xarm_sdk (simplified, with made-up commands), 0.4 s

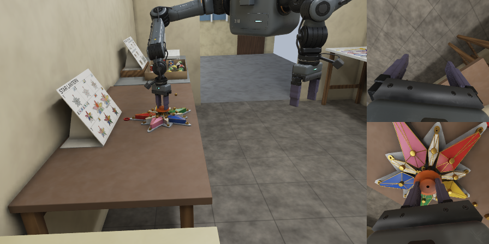R 456 -237 70, 0 1 -100, 34 -94 -1, 37. L 300 450 244, 0 0 -100, 100 0 0, 94. Base. Camera 1136 923 545, -53 -75 -39, -81 59 -4
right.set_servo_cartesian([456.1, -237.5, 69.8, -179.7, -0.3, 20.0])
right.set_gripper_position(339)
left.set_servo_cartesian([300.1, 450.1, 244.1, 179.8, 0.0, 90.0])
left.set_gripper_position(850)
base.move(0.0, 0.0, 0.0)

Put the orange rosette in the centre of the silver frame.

right.set_servo_cartesian([458.0, -237.2, 64.7, -179.6, -0.3, 20.0])
right.set_gripper_position(0)
base.move(0.1, 0.1, 0.0)
